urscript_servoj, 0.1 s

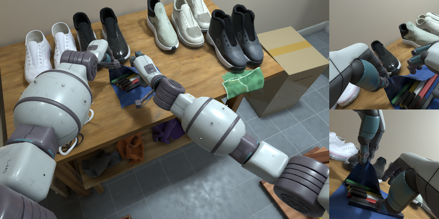R joints 45 -3 -26 69 -39 -32 54, 922 34 823, 60 3 -80, 80 -3 60, 56, tips 21 20 153, 30 96 155, 6 96 154. L joints 79 29 -74 59 62 -24 19, 973 128 864, 23 -25 -94, -92 27 -29, 0, tips 22 -52 154, 30 -67 156, 6 -60 154. Torso joints 520. Base. Camera 310 221 1495, 50 -25 -83, -43 -90 1
servoj([0.7849, -0.0470, -0.4530, 1.1985, -0.6863, -0.5636, 0.9400]) # right
rq_move(136) # right
set_thumb([0.021, 0.020, 0.153]) # right
set_index([0.030, 0.096, 0.155]) # right
set_middle([0.006, 0.096, 0.154]) # right
servoj([1.3750, 0.5021, -1.2889, 1.0278, 1.0881, -0.4257, 0.3230]) # left
rq_move(255) # left
set_thumb([0.022, -0.052, 0.154]) # left
set_index([0.030, -0.067, 0.156]) # left
set_middle([0.006, -0.060, 0.154]) # left
set_torso([0.520])
set_base([0.000, 0.000, 0.0000])

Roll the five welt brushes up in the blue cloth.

servoj([0.8314, -0.1020, -0.4657, 1.0902, -0.9240, -0.6206, 1.1470]) # right
rq_move(135) # right
set_thumb([0.021, 0.021, 0.153]) # right
servoj([1.3747, 0.5016, -1.2892, 1.0268, 1.0884, -0.4255, 0.3225]) # left
set_thumb([0.022, -0.067, 0.147]) # left
set_index([0.029, -0.054, 0.151]) # left
set_middle([0.006, -0.056, 0.152]) # left
